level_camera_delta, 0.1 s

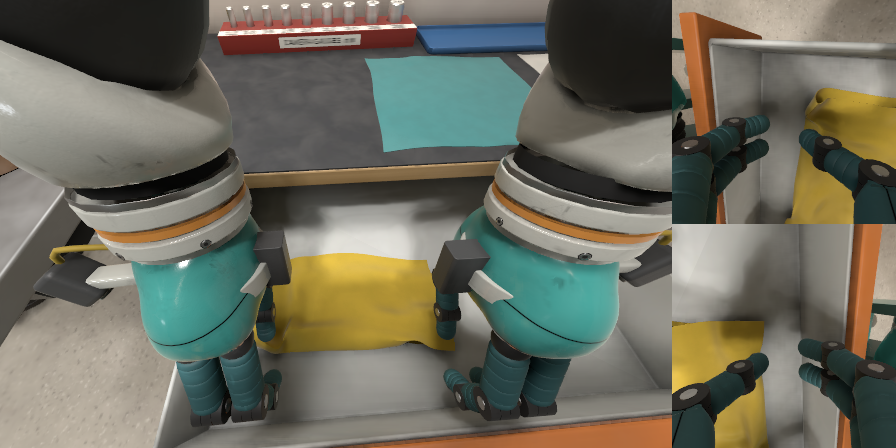R 111 233 11, 3 94 -33, 6 -33 -94, 24, tips 0 -22 146, 12 20 147, -12 20 147. L -67 230 9, 3 94 -34, -8 34 94, 24, tips 0 21 145, 12 -20 146, -12 -20 147. Base. Head -4 58. Camera 1028, 0 85 53, 100 0 0

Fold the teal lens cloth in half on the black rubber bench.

R500478508504500501507t500497500i500504500m500504500 L500478507504500500506t500503500i500496500m500497500 E500499
